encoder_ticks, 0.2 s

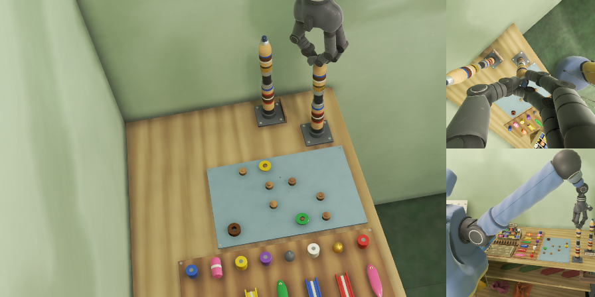R joints 0 128 -13 105 -68 34 -36, 520 -735 284, -3 0 -100, -80 61 2, 0, tips 0 -12 174, 15 17 178, -15 -7 169. Torso joints 569. Base. Camera 696 201 1220, 5 -60 -80, -99 6 -11
2053,3509,1895,3247,1273,2432,1639,0,0,-12,174,15,17,178,-15,-7,169,569,0,0,2048

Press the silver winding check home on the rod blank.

2063,3502,1889,3254,1277,2426,1644,0,0,10,164,15,-7,169,-15,-5,171,568,0,0,2048
